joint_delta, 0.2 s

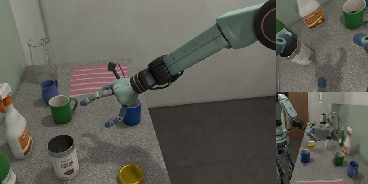R joints 3 26 100 95 32 24, 662 96 175, 68 48 -55, -2 -74 -67, 120, tips 0 -68 147, 59 34 147, -59 34 147. Torso joints 290. Camera 165 543 672, 49 -67 -56, -81 -59 -1

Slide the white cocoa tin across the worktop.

R479509484462505629501t500500500i500501500m500500500
